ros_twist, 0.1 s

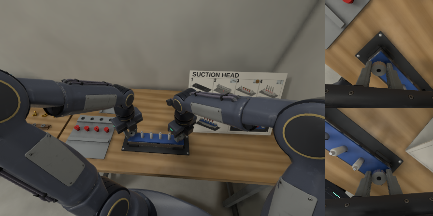R 391 77 68, 0 1 -100, 86 -52 0, 29. L 329 283 73, 0 0 -100, 85 -52 0, 28. Base. Camera 46 29 632, 63 24 -74, 36 -93 0

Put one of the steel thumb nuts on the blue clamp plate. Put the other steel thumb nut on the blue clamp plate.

right_twist: {linear: {x: 0.000, y: 0.000, z: 0.000}, angular: {x: 0.00, y: 0.00, z: 0.00}}
right_gripper: {position: 0.001}
left_twist: {linear: {x: 0.000, y: 0.000, z: -0.010}, angular: {x: -0.05, y: 0.03, z: -0.01}}
left_gripper: {position: 0.000}
cmd_vel: {linear: {x: 0.000, y: 0.000}, angular: {z: 0.00}}
